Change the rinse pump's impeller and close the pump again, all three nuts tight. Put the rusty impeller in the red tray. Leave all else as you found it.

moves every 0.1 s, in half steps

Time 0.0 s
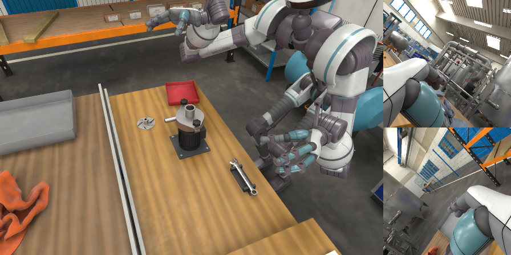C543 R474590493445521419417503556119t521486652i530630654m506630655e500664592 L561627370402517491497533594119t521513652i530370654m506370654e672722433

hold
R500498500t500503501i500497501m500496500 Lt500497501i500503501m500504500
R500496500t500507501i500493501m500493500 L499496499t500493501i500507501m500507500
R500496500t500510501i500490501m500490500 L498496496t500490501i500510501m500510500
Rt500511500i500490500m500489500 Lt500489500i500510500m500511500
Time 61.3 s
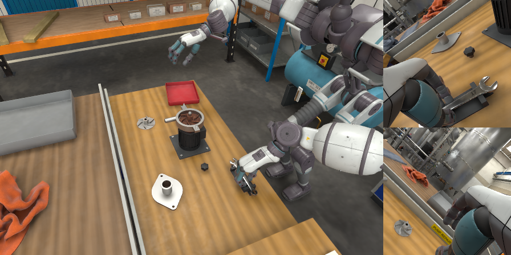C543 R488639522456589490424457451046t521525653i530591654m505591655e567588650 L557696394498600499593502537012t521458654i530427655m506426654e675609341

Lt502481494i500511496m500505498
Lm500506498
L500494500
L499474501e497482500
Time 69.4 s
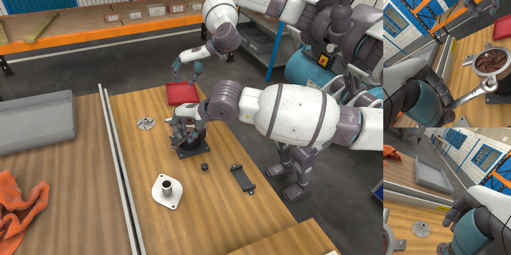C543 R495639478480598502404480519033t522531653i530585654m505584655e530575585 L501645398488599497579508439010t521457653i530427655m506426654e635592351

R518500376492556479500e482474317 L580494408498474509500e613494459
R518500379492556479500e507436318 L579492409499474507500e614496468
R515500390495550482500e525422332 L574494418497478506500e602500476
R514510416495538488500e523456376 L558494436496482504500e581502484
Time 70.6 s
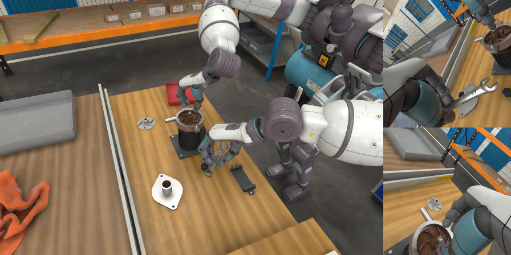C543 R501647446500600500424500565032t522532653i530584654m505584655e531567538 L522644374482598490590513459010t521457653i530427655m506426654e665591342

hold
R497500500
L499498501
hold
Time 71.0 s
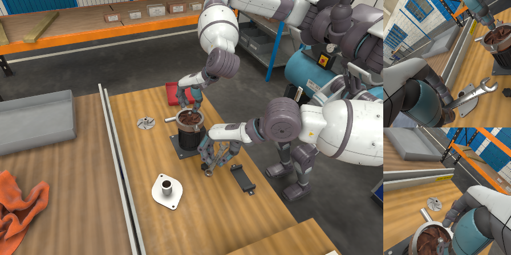C543 R500647446500600500424500565032t522532653i530584654m505584655e531567538 L522644374482598490590513459010t521457653i530427655m506426654e665591342

hold
L500500500500498500500
R500502500t500501500m500498500
R501516501t500504500i500496500m500495500
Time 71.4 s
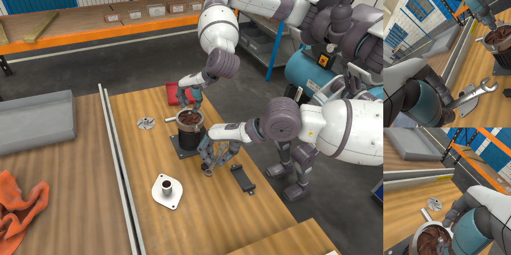C543 R500647446500600500424500565031t522532653i530584654m505583655e531567538 L522644374482598490591513460010t521457653i530427655m506426654e664591342

R503532503t500505500
R503542500t500501500i500499500m500499500
R500540500t500504499i500498499m500498499
R500526500t499500500i500500501m500499500
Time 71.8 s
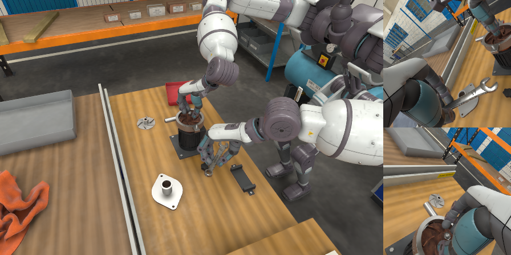C543 R500655446500600500424500565023t522537653i530580654m506579654e530572537 L522644374482598490591513460010t521457653i530427655m506426654e665591342

R500510500500498500500t499504500i500496500m500495500
Rm500495500
Rt500504500i500494500m500495500
Rt500504500m500495500
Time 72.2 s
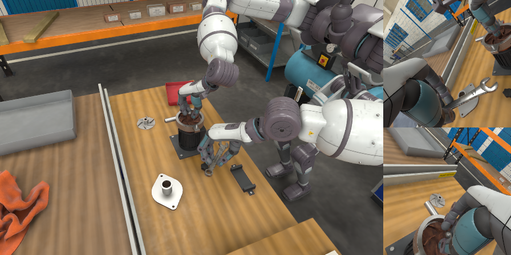C543 R500656446500600500423500564015t521540653i530576655m506574655e529572537 L522644374482598490591513460010t521457653i530427655m506426654e665591342

R500500500500498500500t500504500i500495500m500495500
R501500501499468499500t500504500i500494500m500499500e497488533 Lt503482494m500505498
R503500500499428499500t500504500i500494500e495478568
R503498503499406499500t500502500i500494500
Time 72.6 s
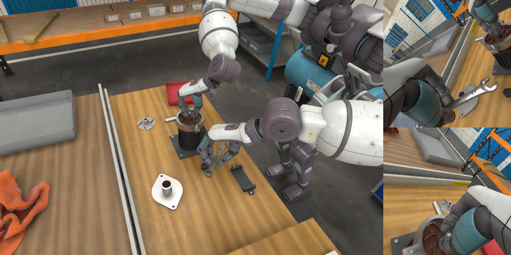C543 R501656446500600500406500535008t522544653i530571655m505574655e529570543 L522644374482598490591513460010t522457653i530427655m506426654e664592342

R503498503499400499500t500499500i500493499e494492602
R502502504499400499500t500507498i500494498m501496499e497498605
R504502504499400499500t501516495i499490496m501493498
R503500505500402497500t502522493i499488495m501492497e501516600
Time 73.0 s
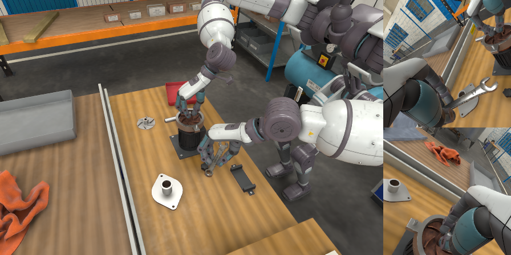C543 R501655446500600501406500465005t522545653i530569655m506573655e528569564 L522644374482598490591513460010t522457653i530427655m506426654e665591342

R502500507498404496500t501520493i499488495e505512588
R500500506497414497500i499486494e508500563
R500500503497426497500t499518493
R500502503498434496500m501493496
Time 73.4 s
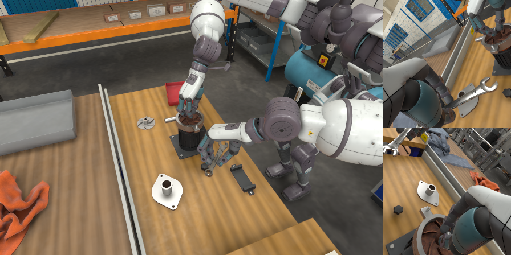C543 R501655447499600501442500418005t524546653i530570655m506572655e529570577 L522644374482598490591513460010t522457653i530427655m506426654e665591342

R500500503498438496500e498524523
R500500503500440497500
R500500500500440497500e489566515
R500500500500440497500t498515495i499487495e486602512
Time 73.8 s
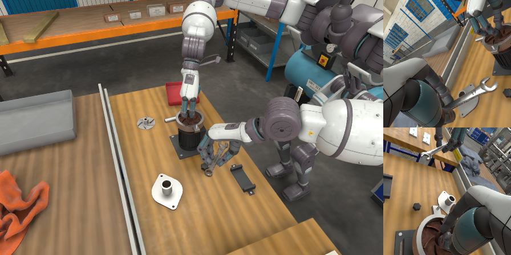C543 R501655447499600500482500402004t524546653i530570655m505571655e528578581 L522644374482598490591513460010t522457653i530427655m506426654e664591342

R500500500501436496500t498517494i499486495e486620495
R501500501501430496500i499485494
R501502501501424496500t496517493
R501502501501418499500t496517494i498484494
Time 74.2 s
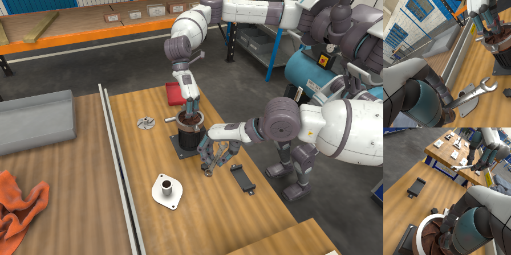C543 R500655448500600499532499405004t524546653i531571655m505571654e526598578 L522644374482598490591513460010t522457653i530427655m506426654e665592342

R501502501501418499500t496515495i498486495e492532428
R503500500504444498500t497517493i498485494
R504500501504476498500t496517494
Rm501497498
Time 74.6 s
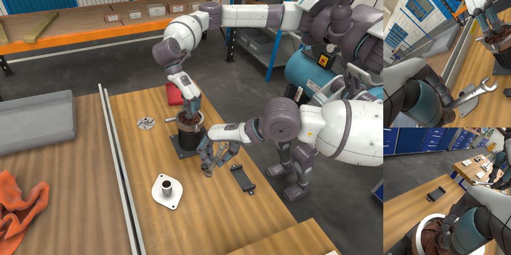C543 R500655447500600499560499420003t525546653i530572655m505569654e525603568 L522644374482598490591513460010t522457653i530427655m506426654e664592342

hold
R506500500503502500500t496513496i499488496m501498499
R499498486503516500500t499504499i500496499m501499500
R496498472503530500500t501500500i500501500m500501500 Lt501483494
